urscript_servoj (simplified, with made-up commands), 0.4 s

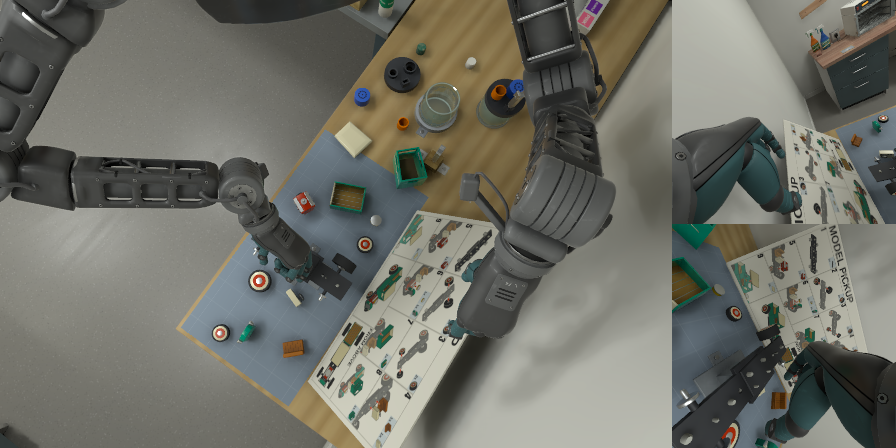R joints 42 58 -90 128 -3 -61 35, 399 -175 134, 36 -37 -85, 66 75 -4, 42, tips 15 8 124, 15 86 125, 6 44 74, -10 40 66. L joints 44 17 -30 111 39 -99 12, 537 67 407, 0 0 -100, -82 57 0, 35, tips 15 -12 124, 15 -81 125, 7 -44 74, -10 -40 66. Torso joints 580. Base. Camera 492 -100 1040, -16 5 -99, 28 96 1
right: servoj([0.7261, 1.0208, -1.5774, 2.2355, -0.0570, -1.0585, 0.6122])
right: rq_move(144)
right: set_thumb([0.015, 0.008, 0.124])
right: set_index([0.015, 0.086, 0.125])
right: set_middle([0.006, 0.044, 0.074])
right: set_ring([-0.010, 0.040, 0.066])
left: servoj([0.7721, 0.3043, -0.5256, 1.9350, 0.6831, -1.7264, 0.2034])
left: rq_move(162)
left: set_thumb([0.015, -0.012, 0.124])
left: set_index([0.015, -0.081, 0.125])
left: set_middle([0.007, -0.044, 0.074])
left: set_ring([-0.010, -0.040, 0.066])
set_torso([0.580])
set_base([0.000, 0.000, 0.0000])

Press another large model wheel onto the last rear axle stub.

right: servoj([0.7343, 1.2035, -1.6179, 2.0785, 0.0458, -0.5493, 0.5987])
right: set_thumb([0.015, 0.007, 0.124])
left: servoj([0.7694, 0.3064, -0.5261, 1.9352, 0.6819, -1.7245, 0.2020])
left: rq_move(161)
left: set_middle([0.007, -0.044, 0.073])
set_torso([0.582])
set_base([0.000, 0.000, -0.0002])
